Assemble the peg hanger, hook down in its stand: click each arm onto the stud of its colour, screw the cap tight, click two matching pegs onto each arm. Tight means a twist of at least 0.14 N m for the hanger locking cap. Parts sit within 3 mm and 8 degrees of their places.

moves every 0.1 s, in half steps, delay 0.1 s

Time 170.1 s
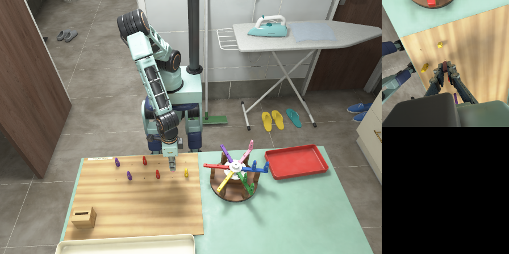C547 R476754431500600499504499400011e449621483

R598420515502506500500
R611438517502506500500
R619448518502508500500
R623462520502508498500
R625476520500508498500
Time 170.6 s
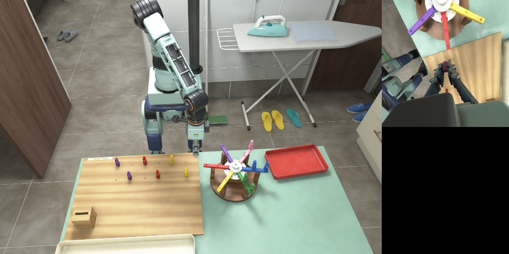C547 R507734436499600500497500400011e463613491

R627484519500508498500
R629490521500508498500
R629502521500508498500
R619512518500506498500
R594522513500506498500
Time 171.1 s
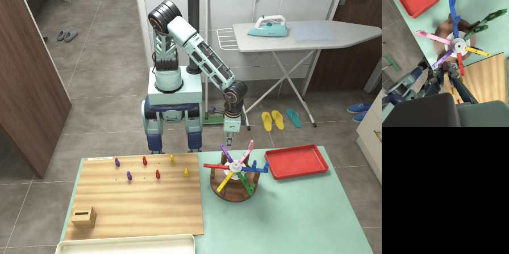C547 R539733442499600500490500400011e476616486

R564526511
R533518504
R510506501
hold
hold
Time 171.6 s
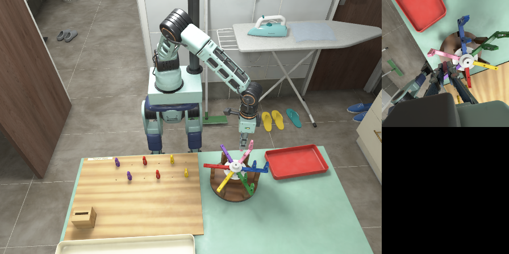C547 R551737443500600500488500401011e486622481

R511506491500502500500
R522512481500504500500e511522477
R520516484
R511514491
R504514498
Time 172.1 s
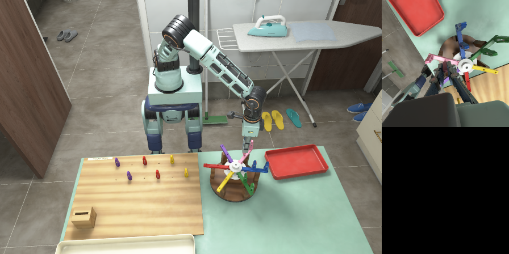C547 R554740440500600501486501401011e487625477

R500516500
R500516498
R500516500
R498520500
R498526500
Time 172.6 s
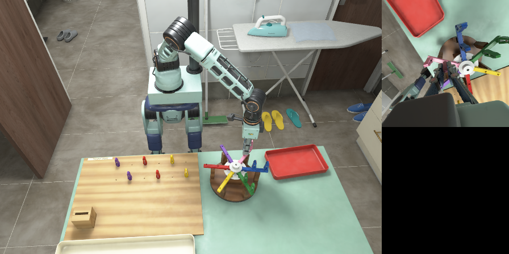C547 R555743440500600500486500401011e489627476

R498524500
R498514500
R498502500
R498490500
R498488500
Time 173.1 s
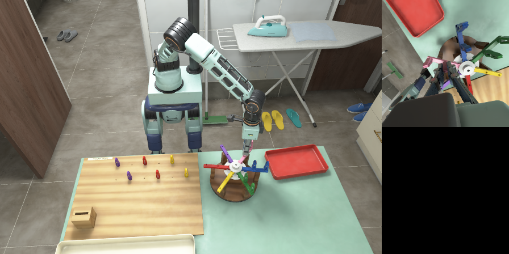C547 R554743440500600500486500401011e489627476

R500490500
hold
hold
hold
R500506502
R502512504500502500515
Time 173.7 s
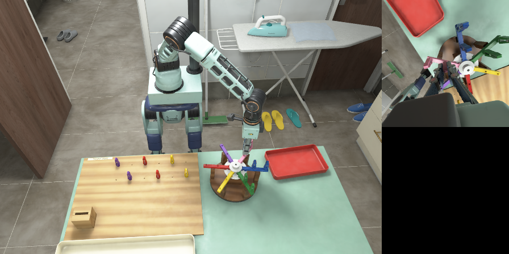C547 R554742440500600500486500401011e489626476

R502510502
hold
hold
R500496500
R500474500
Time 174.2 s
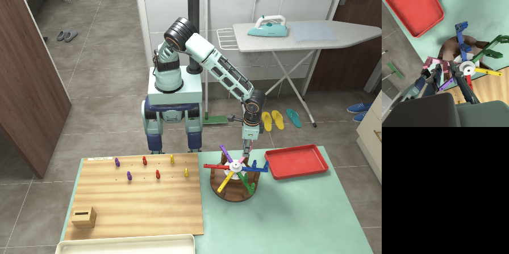C547 R555744441500600500485500401026e489627476

R496446500500500500512
R477426497500498500500
R453428493500496500500
R422462489502494500500
R396498486502492500500
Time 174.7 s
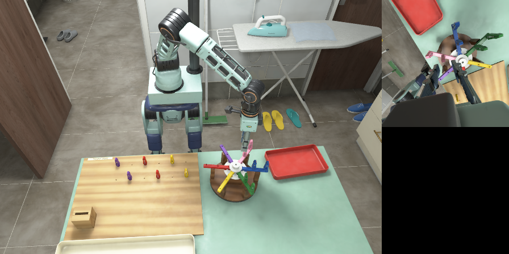C547 R548729440501600500487500401038e480618484

R387522485500490500500
R386530485500490502500
R387532485500490502500
R387532483500490502500e446498506
R389534485500492502500
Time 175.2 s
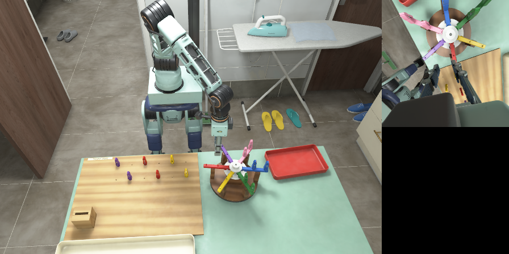C547 R520734436501600500495500400038e468615487

R394540486500492502500
R404558489500492502500
R420574491500494500500
R447582494500496500500
R473576495
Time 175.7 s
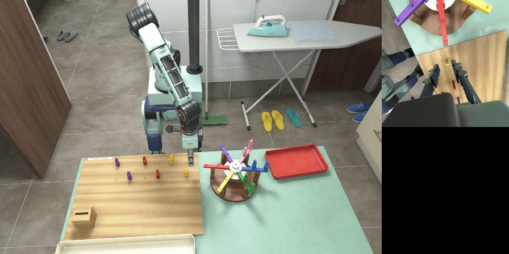C547 R492751432501600500503500400038e454620482

R492568499
R498558500
R500532500
R500510500
hold
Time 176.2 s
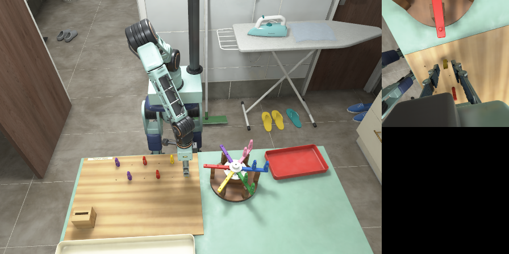C547 R489765432501600501504501400038e456626475

hold
R500516498500498500500
R498530498500498502462
R500522498
hold
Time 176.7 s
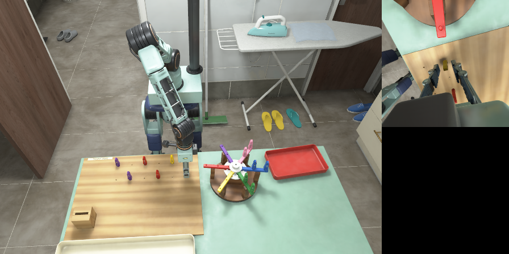C547 R489769432500600501505501400032e457628472

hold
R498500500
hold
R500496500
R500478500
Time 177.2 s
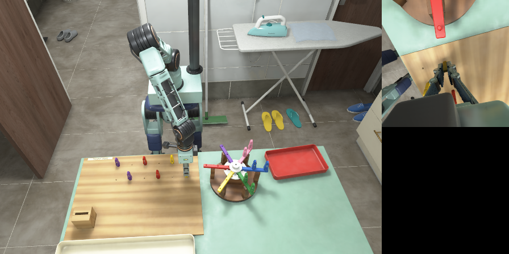C547 R489769432499600500505500400011e457628472

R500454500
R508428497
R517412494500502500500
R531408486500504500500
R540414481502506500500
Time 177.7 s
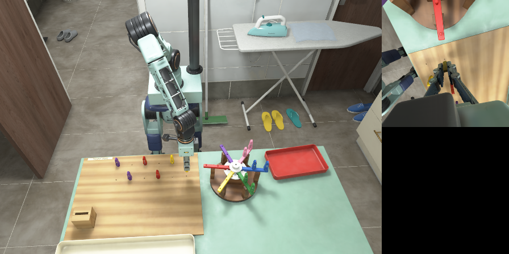C547 R491755431500600499504499400012e456621481

R553422474502506500500
R565438468502508500500
R578462463500510500500e527516475
R586484458500510500500
R590500457500512500500
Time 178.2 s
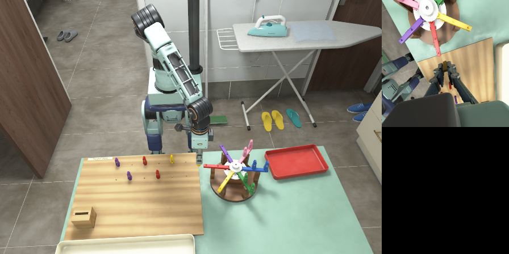C547 R506736424499600500497500400011e462619483

R588508458498512498500
R570508466498508498500
R550506476498506498500
R525504487
hold
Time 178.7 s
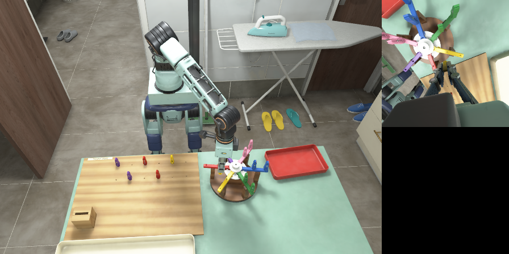C547 R527737414499600501488501401011e473628472

R500498500
hold
hold
hold
R513506488502500502500
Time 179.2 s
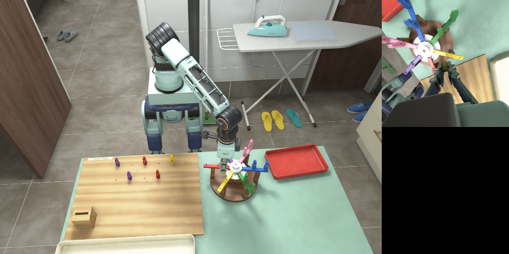C547 R528737414500600500488500401011e474628471

R526512479
R524516481
R513514490
R504512498
R502514500
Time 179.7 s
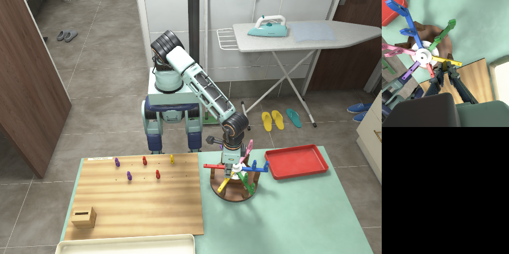C547 R532740410499600501488501401011e477633467

R500516500
R500518500
R500524500
R500530500
R500526500
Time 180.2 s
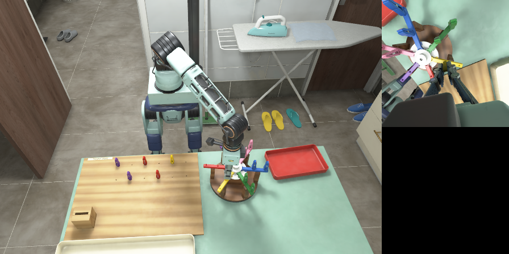C547 R532743410499600500488500401011e478635466

R498520500
R500506500
R500494500
R500492500
hold
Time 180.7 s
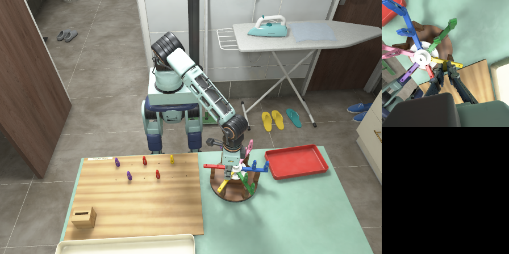C547 R532742410499600501488501401011e478634467

hold
hold
R498502500
R498506500500500500514
R498506500
hold
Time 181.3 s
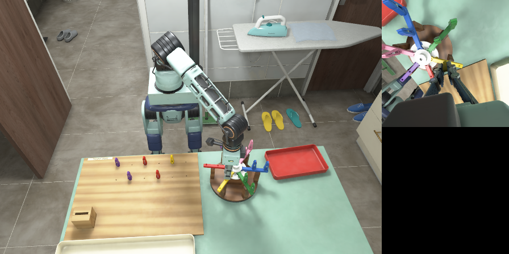C547 R532743410499600501488501401012e478634467

hold
R500496500
R500470500
R496442500500500500512
R468430506
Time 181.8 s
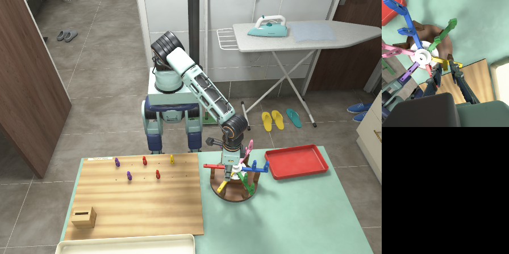C547 R532739410499600501488501401025e477632469

R437436509502498500500
R405470515502496500500
R387508519500494500500e433468534
R378528522500494500500
R378530520502494500500
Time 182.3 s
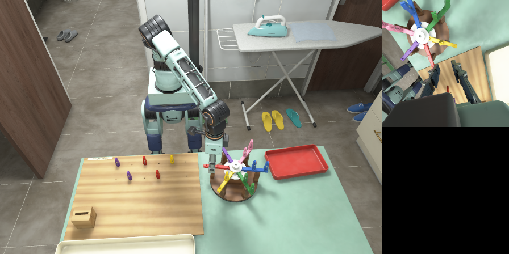C547 R510731414499600500491500400037e462622479

R378532520502494500500
R378532520500496502500
R380532522500496502500
R378532522500494500500
R376532521500494500500
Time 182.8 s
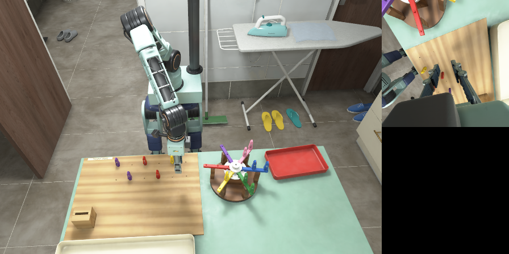C547 R476739419500600501496501400037e447619486

R376532521500494502500
R380532522500494502500e444510519
R380532522500496500500
R378534520500496500500
R383536520500494502500
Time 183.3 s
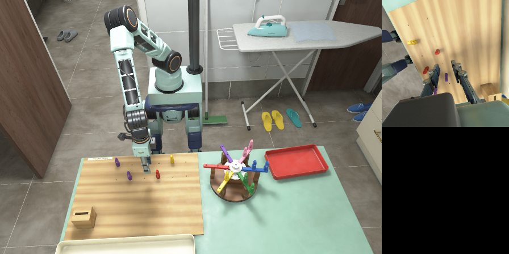C547 R446747425500600501501501400037e435621491

R405544517
R431554512500498502500
R464560506
R490560501
R502536500
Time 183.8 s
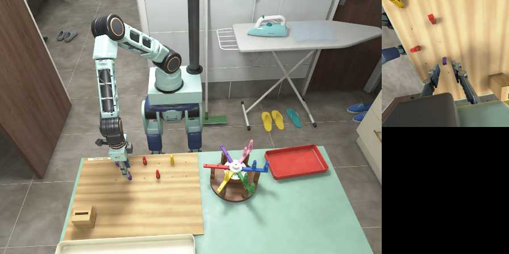C547 R424761428500600501504501400037e423628490

R502512500
R500498500498500500500
hold
hold
R504518502
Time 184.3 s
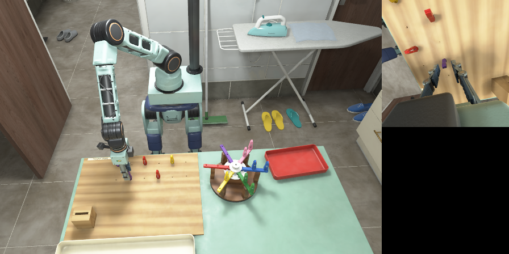C547 R424765428500600500504500400037e422630488

R506532503500500500463
R504524504
hold
R500500502
hold
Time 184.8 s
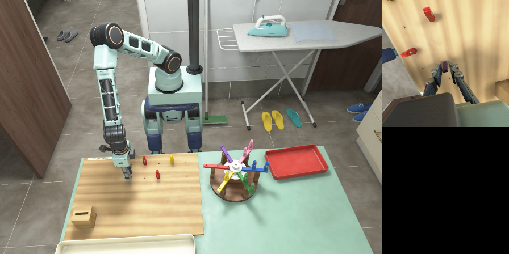C547 R425770429500600500504500400012e422632486

hold
R500496500
R500472500
R504444502
R533426504
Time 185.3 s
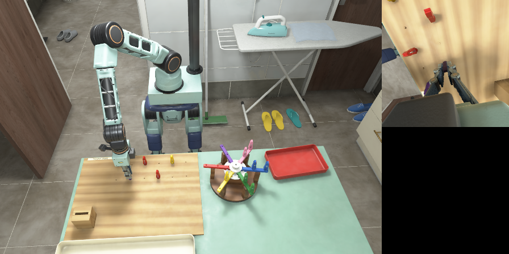C547 R425766429500600500504500400011e424629489

R567422506502502500500
R596436509502504500500
R610452511502506498500
R616462513502506498500
R616464513500506498500
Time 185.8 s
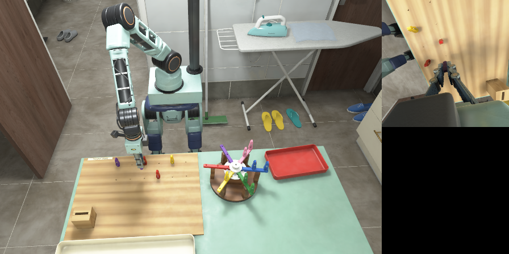C547 R447748431500600500501500400011e439617495

R616468513500506500500e549478506
R620470512
R620472512502504498500
R618472512502506498500
R618472512500506498500
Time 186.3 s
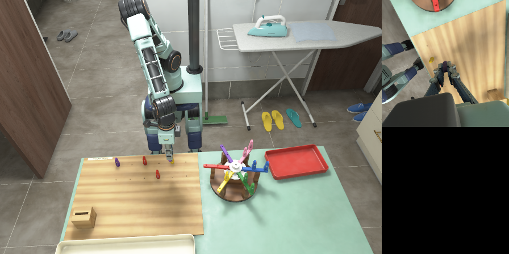C547 R479740435499600500496500400011e453612495

R618478514500506498500
R620486514500506498500
R620494512500504498500
R622502512500504498500
R618508512500506498500
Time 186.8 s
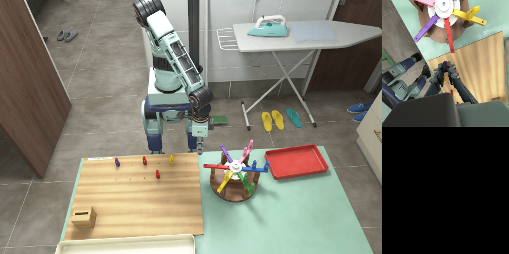C547 R508735439499600500491500400011e464612492

R596510511
R567508508500502498500
R535504504500502498500
R510500501
hold
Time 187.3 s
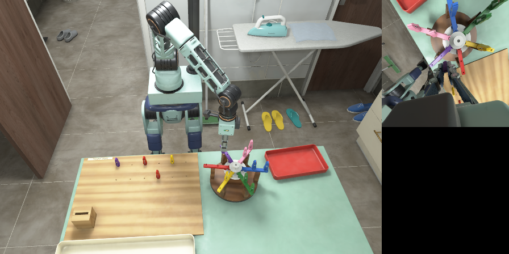C547 R531737441499600500488500401011e474617485

hold
R515506504
R527512509502500500500
R525512507
R515512504
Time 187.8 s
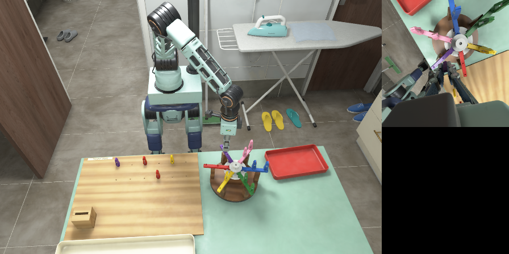C547 R534738442500600501488501401011e476618484

R504514504
R500516502e499510488
R500514500
R500516500
R500520500
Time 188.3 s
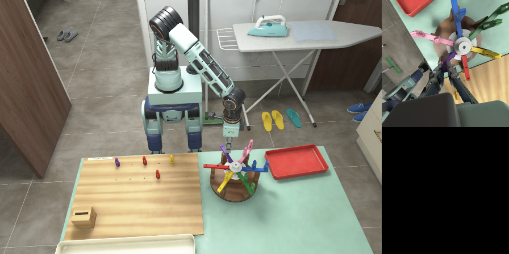C547 R536742443500600501488501401011e477620482

R500524500
R500522500
R500512500
R500500500
R500488498
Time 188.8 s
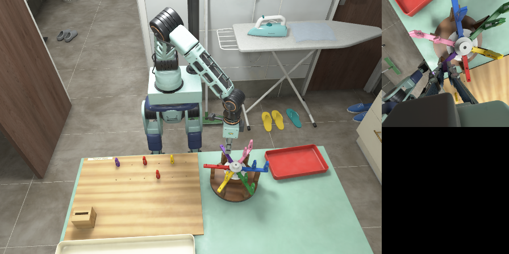C547 R536744443500600501488501401011e477620481

R500486500
hold
hold
R498498500
hold
R498504502500502502500
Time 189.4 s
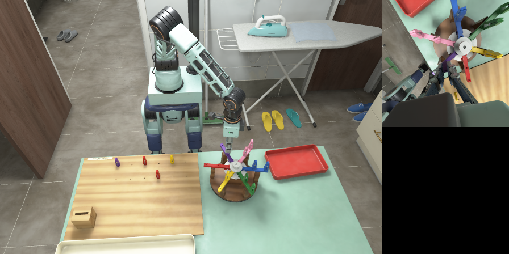C547 R536742443500600501488501401011e477620482

R498510502500502502515
R498510502
hold
hold
R502494500
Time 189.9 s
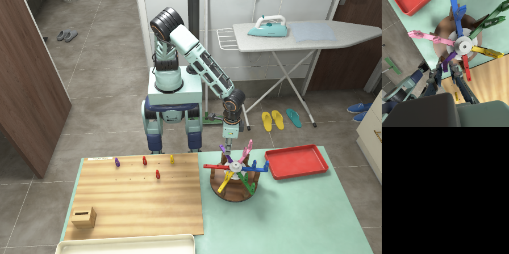C547 R535744443499600501487501401026e478620481

R500470500
R494444501500500500512
R470428503500498500500
R442434507500496500500
R411476510500494500500
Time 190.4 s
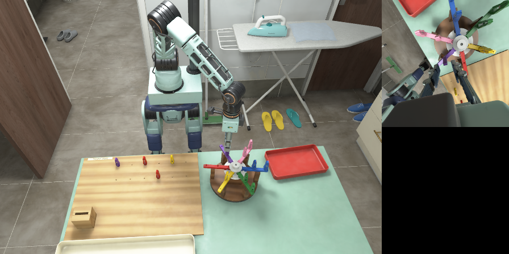C547 R533733443500600501488501401038e474615488

R391520515502492500500
R385546515502490502500
R385552515500490502500
R387554517500492502500
R385556517500492502500
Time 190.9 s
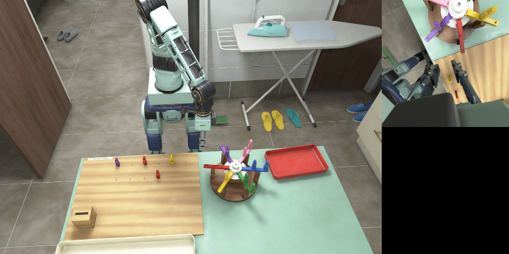C547 R502738447500600501496501400038e461609499

R387558515500490502500e453508495
R395558514500492500500e452512487
R415562512500494500500e463518476
R439564509500496502500e476522465
R468560506e491526457
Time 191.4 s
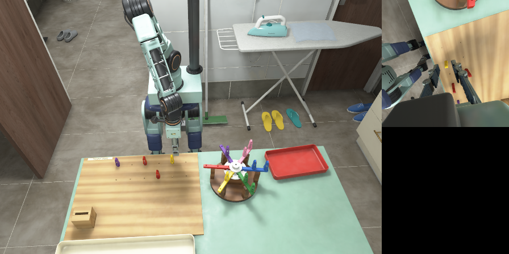C547 R476753451501600501503501400038e451612496

R492552503498498502500
R500532500
hold
hold
hold
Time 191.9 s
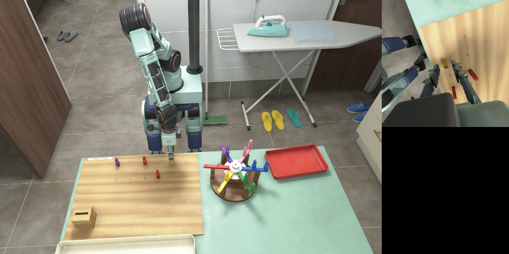C547 R472764452500600501504501400038e450617488

hold
hold
R502520498
R502538496500500498462
R500530496
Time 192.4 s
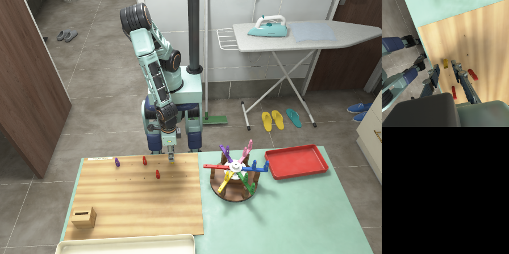C547 R472766452499600500504500400038e451618486

hold
R500500502
hold
hold
R500496500
